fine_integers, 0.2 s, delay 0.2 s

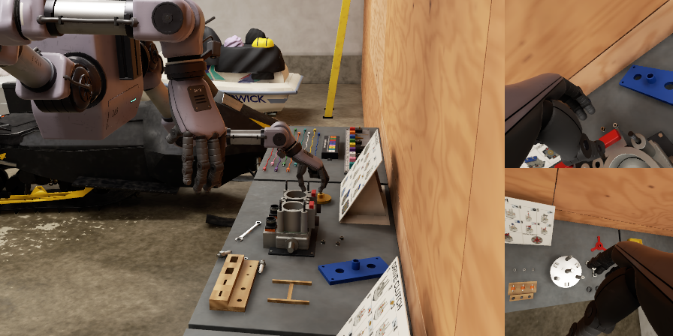R 377 -456 1452, -40 23 -89, 71 -54 -46, 96, tips 15 -12 123, 26 105 124, 5 106 125, -16 106 122, -40 102 103. L 518 524 1021, 4 1 -100, -100 -1 -4, 41, tips 15 -19 124, 23 -75 125, 5 -75 125, -11 -40 66, -27 -38 59. Base. Camera 627 -1329 1753, -16 93 -33, 99 16 -2
37653,-45585,145167,-24258,-12243,3603,9600,1505,-1208,12306,2592,10543,12443,500,10634,12532,-1610,10620,12174,-3973,10203,10318,51808,52437,102072,-22115,21794,-356,4122,1489,-1860,12430,2301,-7499,12543,500,-7467,12544,-1130,-4002,6598,-2710,-3786,5918,0,0,0

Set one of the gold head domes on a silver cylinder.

37659,-45599,145164,-24263,-12245,3605,9600,1499,-1201,12307,2592,10539,12445,500,10631,12533,-1610,10615,12175,-3972,10200,10320,51834,52455,103535,-22174,21909,-235,4241,1499,-1758,12422,2341,-7568,12542,500,-7468,12541,-1145,-4051,6580,-2717,-3784,5927,0,2,0
